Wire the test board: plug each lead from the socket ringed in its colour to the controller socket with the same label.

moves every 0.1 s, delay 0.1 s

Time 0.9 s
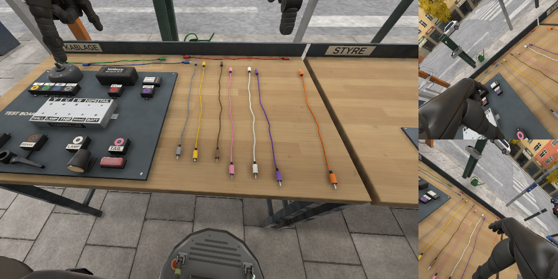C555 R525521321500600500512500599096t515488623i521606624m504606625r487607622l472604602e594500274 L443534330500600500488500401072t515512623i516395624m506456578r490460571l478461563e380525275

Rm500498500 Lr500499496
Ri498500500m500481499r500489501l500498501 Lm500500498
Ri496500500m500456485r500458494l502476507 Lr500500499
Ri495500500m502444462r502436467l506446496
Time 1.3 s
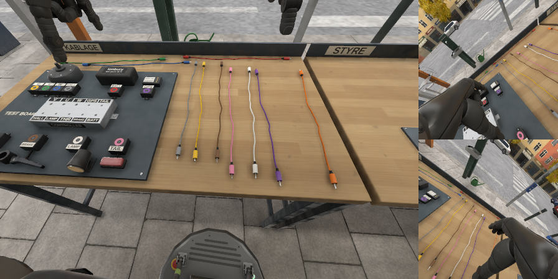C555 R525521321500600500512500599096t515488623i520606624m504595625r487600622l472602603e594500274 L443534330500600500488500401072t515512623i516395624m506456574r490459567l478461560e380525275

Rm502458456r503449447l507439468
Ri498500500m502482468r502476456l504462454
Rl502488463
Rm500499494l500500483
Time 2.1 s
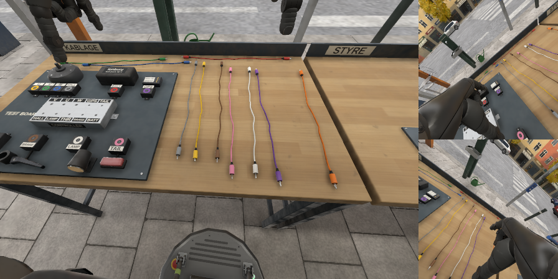C555 R525521321500600500512500599072t515488623i516605624m506544575r490540568l479539560e593500274 L443534330500600500488500401072t515512623i516395624m506456574r490460566l478461560e379525275

Rr500500498 B505523502
B507530502
B509536502
B510541503
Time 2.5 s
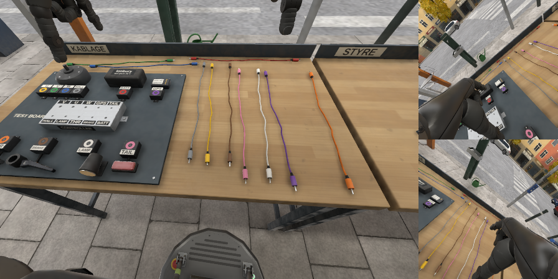C555 R525521322500600500512500599072t515488623i516605624m506544574r490540566l479539559e595500274 L443533330500600500488500401072t515512623i516395624m506456574r490460566l478461560e381525275

B511547504
B512552504
B513555503
B514560504
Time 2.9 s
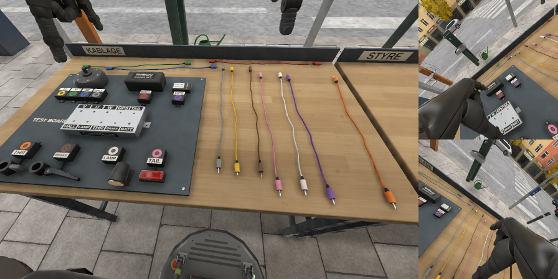C555 R525522322500600500512500599072t515488623i516605624m506544574r490540566l479539559e596500273 L443534330500600500488500401072t515512623i516395624m506456574r490460566l478461560e382525275

B515561504
B515564504
B515564504
B515565505
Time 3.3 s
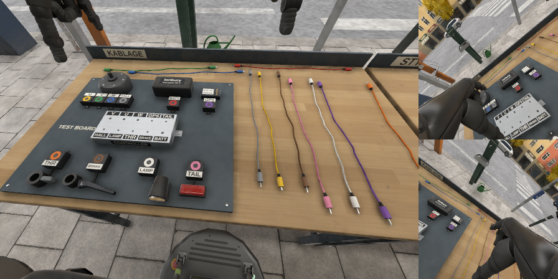C555 R525522321500600500512500599072t515488623i516605624m506544574r490540566l479539559e597500273 L443534330500600500488500401072t515512623i516395624m506456574r490460566l478461560e383525274

B515563504
B515562504
B514558504
B513555504
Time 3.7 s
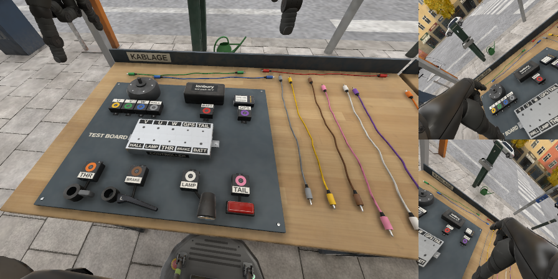C555 R525521321500600500512500599072t515488623i516605624m506544574r490540566l479539559e597500273 L443534330501600500488500401072t515512623i516395624m506456574r490460566l478461560e383525274

B512551503
B511546503
R501499498 B510540503
B508534503
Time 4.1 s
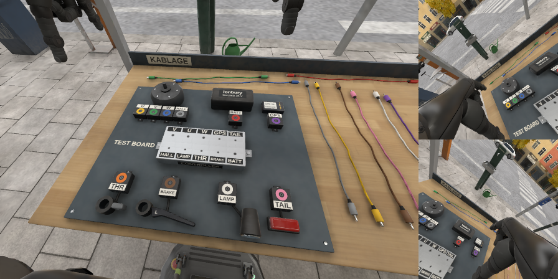C555 R526521321500600500512500599072t515488623i516605624m506544574r490540566l479539559e597500273 L444534330501600500488500401072t515512623i516395624m506456574r490460566l478461560e383525275

B506528502
L502498498 B505521501
B503513501
B501506501
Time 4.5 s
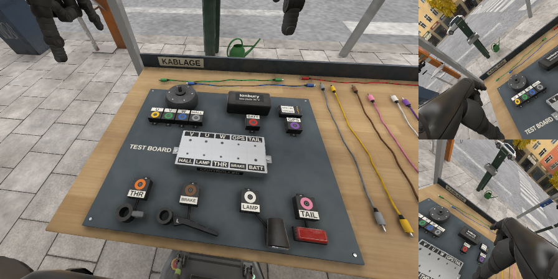C555 R526521321500600500512500599072t515488623i516605624m506544574r490540566l479539559e596500274 L444534330501600500488500401072t515512623i516395624m506456574r490460566l478461560e381525275

hold
hold
hold
hold
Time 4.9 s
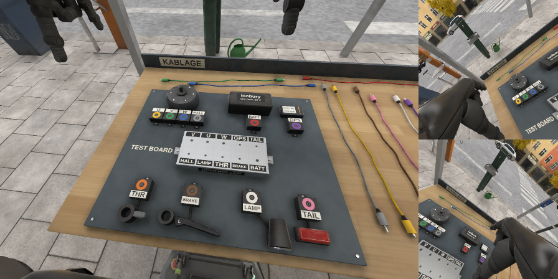C555 R526521321500600500512500599072t515488623i516605624m506544574r490540566l479539559e594500274 L444533330500600500488500401072t515512623i516395624m506456574r490460566l478461560e380525276

hold
R500499499500500501500
R499500499499501503500 L502498498
R496503500498502507500
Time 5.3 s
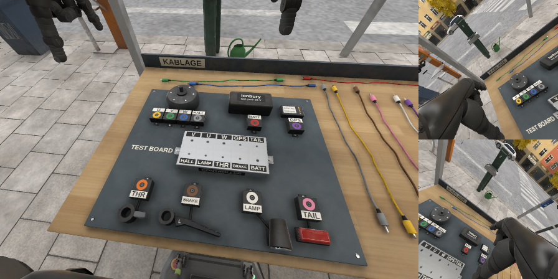C555 R525521321499600499512501599072t515488623i516605624m506544574r490540566l479539559e594500274 L443534330500600500488500401072t515512623i516395624m506456574r490460566l478461560e380525275

R491505502496503511500e501504503
R487507503494504515500e502505503
R482507503492505519500e502507505
R479507504490507523500e503510507
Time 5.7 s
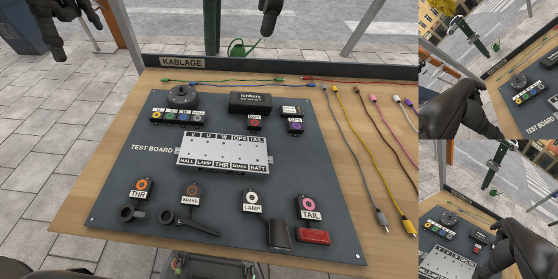C555 R520524322482598493516510598072t515488623i516605624m506544574r490540566l479539559e594502276 L443533330500600500488500401072t515512623i516395624m506456574r490460566l478461560e380525275

R476506505487510527500e504512508
R474504507484512530500e504513508
R473501509481515533500e505516509
R473496512478518536500e505518510
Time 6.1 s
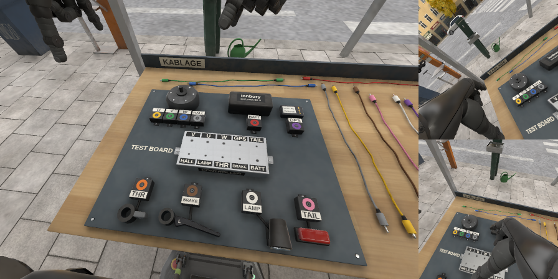C555 R507526325445581480521537591072t515488623i516605624m506544574r490540566l479539559e595506279 L443533330500600500488500401072t515512623i516395624m506456574r490460566l478461560e380525275

R474491515474520539500e506519509
R477487521470523541500e506520509
R483483528465526542500e505522510
R491481536461528544500e507524509
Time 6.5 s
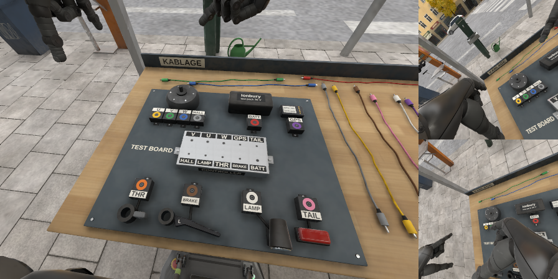C555 R495520332406530481513578561072t515488623i516605624m506544574r490540566l479539559e597514283 L443533330500600500488500401072t515512623i516395624m506456574r490460566l478461560e380525275

R501482545457529545500e507526509
R512484554454530546500e507528508
R524491564451531548500e506531509
R534502569454530548500e506530507
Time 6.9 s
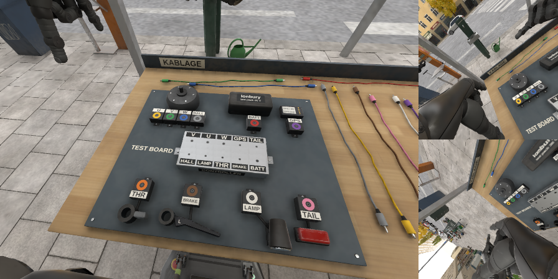C555 R496511354409468525469595506072t515488623i516605624m506544574r490540566l479539559e600524286 L443534330500600500488500401072t515512623i516395624m506456574r490460566l478461560e380525275

R541514569461530544500e506533506
R543524561473529537500e505532505
R542531551485528529500e504536505
R540529542495527522500
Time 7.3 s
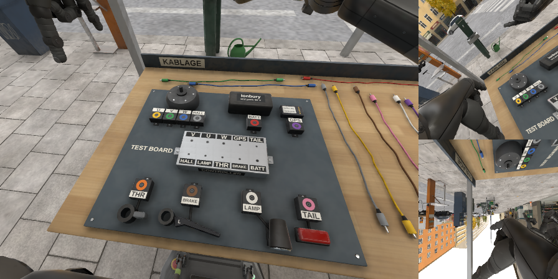C555 R513517384456452576419558490072t515488623i516605624m506544574r490540566l479539559e602537289 L443534330500600500488500401072t515512623i516395624m506456574r490460566l478461560e379525275

R539522534501527519500
R539509530502527520500
R543497529501528524500
R548488530499529530500
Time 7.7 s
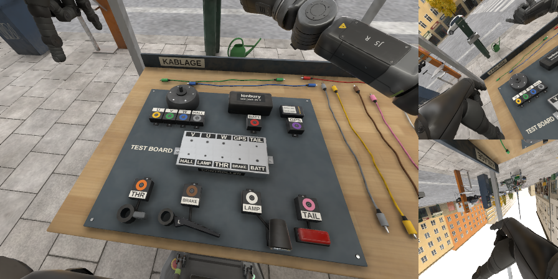C555 R531525399502447585408532522072t515488623i516605624m506544574r490540566l479539559e601549291 L443533330500600500488500401072t515512623i516395624m506456574r490460566l478461560e379525275

R551487529496529535500
R552492525493528538500
R549503519491527538500e470498514
R543515512490526536500
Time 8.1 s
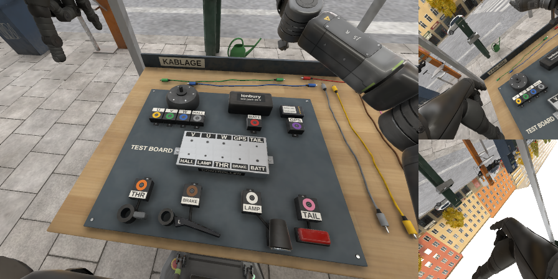C555 R555523411557470576419491558072t515488623i516605624m506544574r490540566l479539559e592553296 L443533330500600500488500401072t515512623i516395624m506456574r490460566l478461560e380525275

R536524505488525534500
R527533499487523532500
R519537493486521529500
R511540489485519525500e474497507
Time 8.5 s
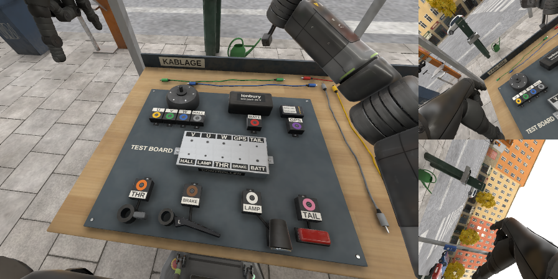C555 R570537412584517552453473584072t515488623i516605624m506544574r490540566l479539559e580554300 L443533330500600500488500401072t515512623i516395624m506456574r490460566l478461560e380525275

R505539486485517522500e477496505
R500536484486516520500
R497533483487514517500
R495528484489511514500
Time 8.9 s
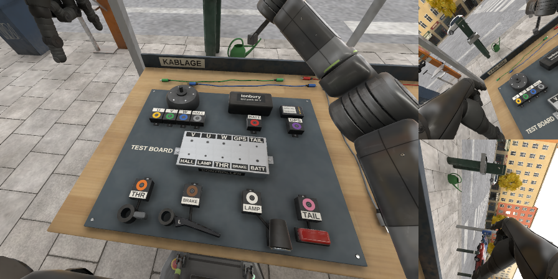C555 R571555406582551525482482597072t515488623i516605624m506544574r490540566l479539559e571553303 L443533330500600500488500401072t515512623i516395624m506456574r490460566l478461560e380525275

R495524485490509512500
R495518487492507509500
R496512489494505506500
R498507493496503503500
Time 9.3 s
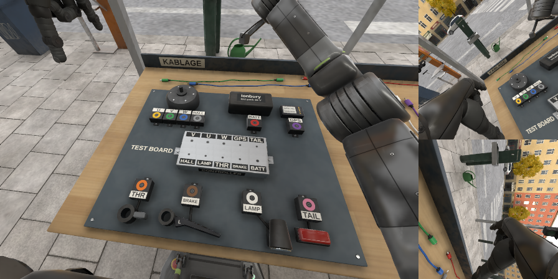C555 R569566400576565507496494600072t515488623i516605624m506544574r490540566l479539559e566554303 L443533330500600500488500401072t515512623i516395624m506456574r490460566l478461560e380525275

R499502496
hold
hold
hold
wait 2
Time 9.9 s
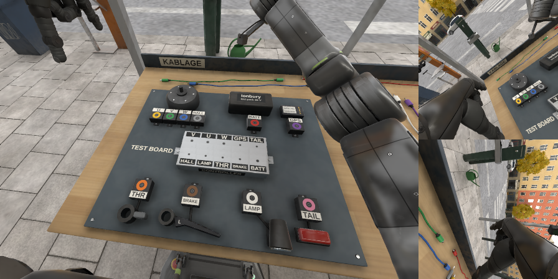C555 R568567399575566504498496600072t515488623i516605624m506544574r490540566l479539559e564554303 L443533330500600500488500401072t515512623i516395624m506456574r490460566l478461560e380525275

R502498498
R503498497
R502498497500500501500
R501499498
hold
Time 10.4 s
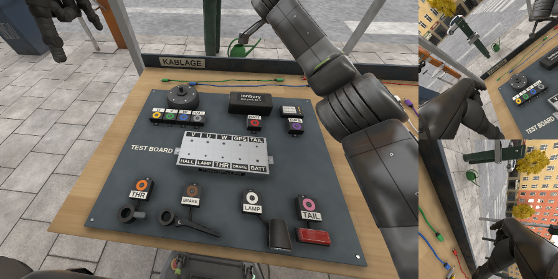C555 R569567398574567504498496600072t515488623i516605624m506544574r490540566l479539559e565554303 L443533330500600500488500401072t515512623i516395624m506456574r490460566l478461560e380525275

hold
R502501499t500503501i500497501 L502507511501500504500t500497501i500503501
R505503498t500509501i500492501 L502516525502499509500t500491501i500508501
R508506498t500511501i500489501 L504524538502498513500t500489501i500511501
R509508498t500512500i500488500 L505528545503498515500t500488500i500512500
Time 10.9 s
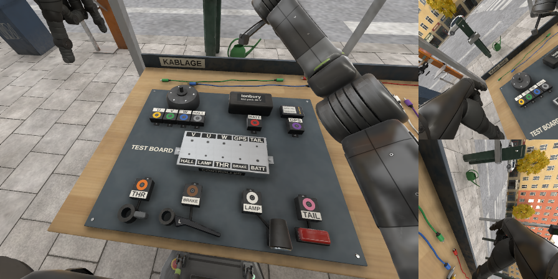C555 R569567399574567504498496600067t515491624i516602625m506544574r490540566l479539559e566555304 L443537335495600501489500401067t515509624i516398625m506456574r490460566l478461560e382525278

R508508498t500512500i500487500 L506531549504499517500t500488500i500513500e523498527
R505508498t500512500i500487500 L506533551504499518500t500488500i500513500e528497529
R503508497t500514500i500487500 L508534552504498519500t500486500i500513500
R502508498t500513500i500487500 L510534552504498519500t500487500i500513500
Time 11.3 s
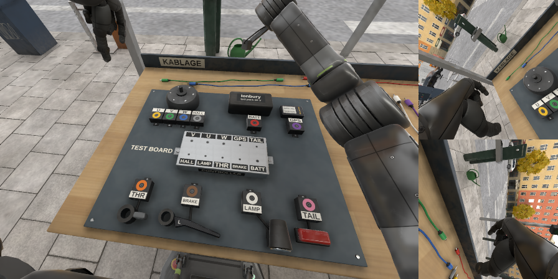C555 R572571398574567504498496600043t515507624i516585625m506544574r490540566l479539559e569558303 L444549355472596504491501400043t515494624i516415625m506456574r490460566l478461560e391524289

R501508498t500511500i500488500 L513535553504499519500t500489500i500512500
R499508499t500509500i500489500 L515535553504499518500t500491500i500511500e548507534
R496509499t500508500i500496500 L517536552503499518500t500492500i500504500e554511532
R494509499t500508500i499496500e495502501 L518535549503499518500t500492500i499504500e557515530
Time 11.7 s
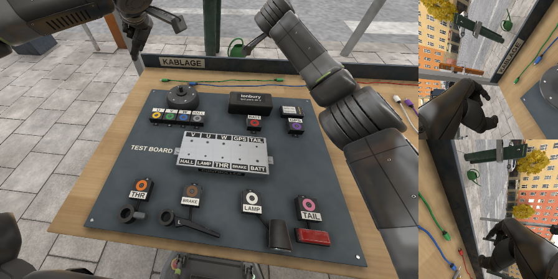C555 R572575398574567504498496600021t515521624i516570625m506543574r490540566l479539559e569560302 L447564377448585506493502400021t515479624i516430625m506456574r490460566l478461560e407526302

R494514499t500503500i499496500e495504501 L517537543503499517500t500497500i499503500e555522526
R495516500t500504500 L515536536503500514500t500496500e550524520
R496523499t501512497i502487497m500500499r500501499l500500499 L511537525502500509500t501488497i502512497m500500499r500500499l501499499
R497526499t500502500i500499500m500500501r500501500l500501500 L507535516502500506500t500498500i500501500m499500500
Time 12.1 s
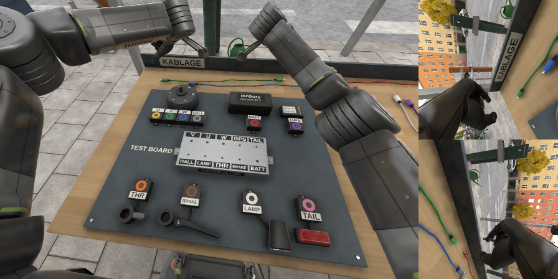C555 R569581398574567504498496600013t515527624i515566625m506543574r490540566l479539559e568562302 L453579395429571507494503400013t515473624i515434625m507456574r490460566l478461560e428533313

R498526499m500500501l500500501 L502530507t500491497i501510497m500500499
R499523499m500500501l500500501 L501524501t499505501i499495501m500500501
R500512499 L500513499
R500504498 Lr500500501
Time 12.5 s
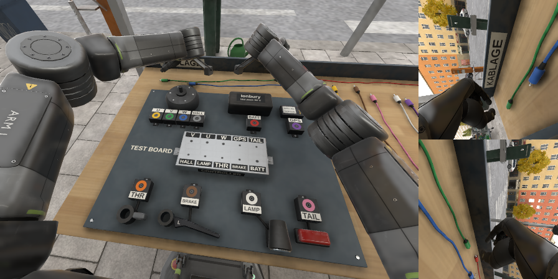C555 R568592398574567504498496600009t515530624i515564625m506543575r490541566l479539560e567567301 L454591400426567508494504400001t515465623i516442623m506456573r490460566l479461559e435542315

hold
L500499498
hold
hold
hold
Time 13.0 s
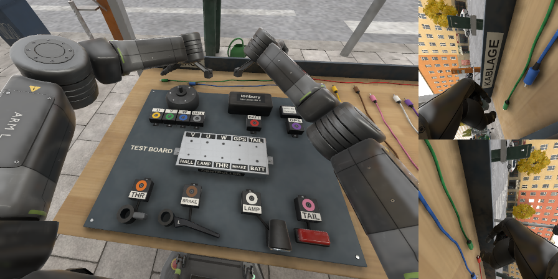C555 R568593398574567504498496600010t515529624i515564625m506543575r490541566l478539560e567568301 L454593400426567508493504400010t515471624i515436625m506456575r490460566l479461559e435543315

hold
L501497498
R500498498
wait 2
R500499499
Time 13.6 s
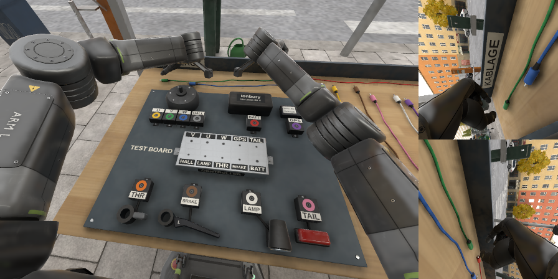C555 R568593398574567504498496600010t515529624i515564625m506543575r490541566l478539560e567568301 L455593400426567508493504400010t515471624i515436625m506456575r490460566l479461559e435542315

hold
R500501499 L500501498
R501506498501500499500 L499507498500499500500
R501512498 L498513499500498500500
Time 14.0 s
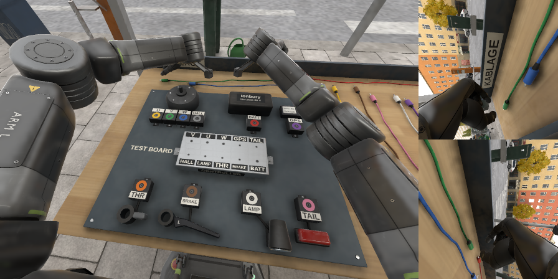C555 R568594398574567504498496600010t515529624i515564625m506543575r490541566l478539560e567568301 L455593399426567508493504400010t515471624i515436625m506456575r490460566l479461559e435542315

R501515499500499500500 L499515500500498500500
R501516499 L499515500
R501515499500499500500 L499515499500499500500e507508502
R501513498 L499513498
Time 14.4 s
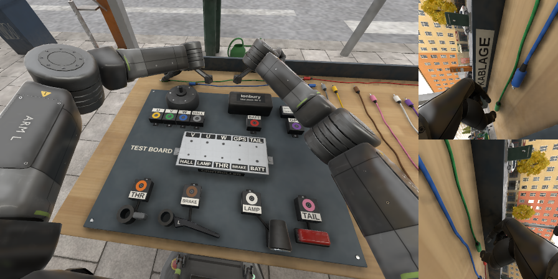C555 R568600398574567505497496600010t515529624i515564625m506543575r490541566l478539560e567571300 L454600400426567506496504400010t515471624i515436625m506456575r490460566l479461559e436546316

R500510498 L500509498
R500507499 L500507499
R500506499 L500506499
R501506499 L500506499
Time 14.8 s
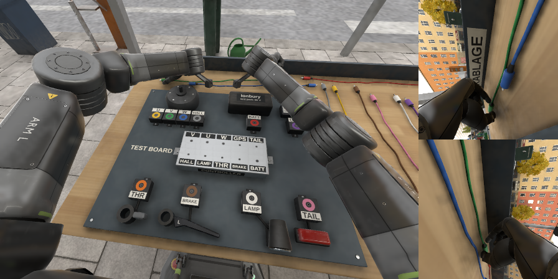C555 R568604399575566506497495600010t513529624i515564625m506543575r490541566l478539560e566573300 L454604400426567506496504400010t513471624i515436625m506456575r490460566l479461559e437548316

Lt503501501
Rt504499500 Lt504501501i500500501
Rt503505500i501495500 Lt503496501i500503501
Lt503495500i500504500
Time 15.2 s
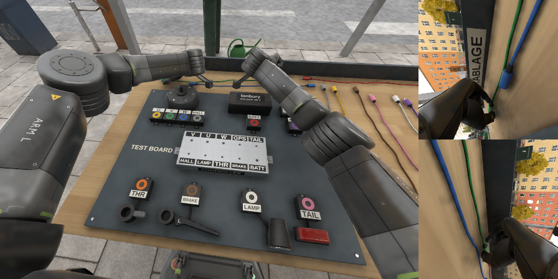C555 R568604399575566506497495600010t512529624i515564625m506543575r490541566l478539560e566573301 L454604400426566506496505400009t512470624i515436625m506456575r490460566l479461559e438549317

Ri501495500 Lt503494500i501506500
Rt503505500i501493500 Lt503493500i501507500
Rt502505500i501493499
Rt502505500i501492499 Lt502494500i501509499
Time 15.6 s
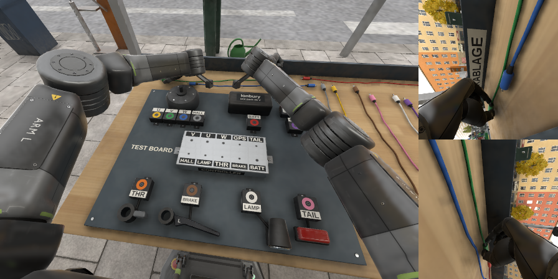C555 R568604400575566506496495600004t513533624i515562627m506543575r490541566l478539560e565573301 L454603401425566506496505400003t513465625i515438627m506456574r490460566l479461559e438549317

Rt502505500i501490499 Li501510499
Rt502502500 Lt502496499i501508498
Rt502504499i501492498m500500499 Lt503492497i502511496m500500498r500500498l500500499
Rt503509497i502489495m500500497r500500498l501500498 Lt504488495i503515494m500500497r500500497l500500497
